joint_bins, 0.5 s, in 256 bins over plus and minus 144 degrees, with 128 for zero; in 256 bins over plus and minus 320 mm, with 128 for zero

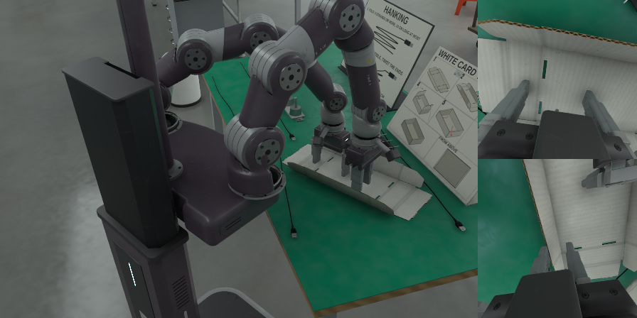R joints 15 23 24 116 0 17 -107, 359 -271 64, 0 0 -100, 100 3 0, 30. L joints -40 53 15 74 -1 38 42, 428 -122 15, 1 0 -100, 3 -100 0, 94. Torso joints 684. Base. Camera -518 -801 838, 54 62 -56, 72 -69 -7

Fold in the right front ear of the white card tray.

142 127 128 128 143 134 115 0 128 128 128 128 128 128 128 255 128 128 128 128
